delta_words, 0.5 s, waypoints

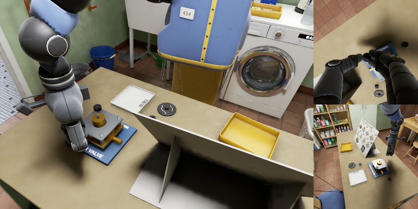R -185 423 340, -1 100 0, -47 -1 88, 14, tips 0 -19 176, 15 17 177, -15 18 178. Camera 552, 2 66 75, 100 -3 0

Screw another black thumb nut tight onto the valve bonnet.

R right 34 up 5 away 52 ccw 60 close 14t500510496i500492497m500491497
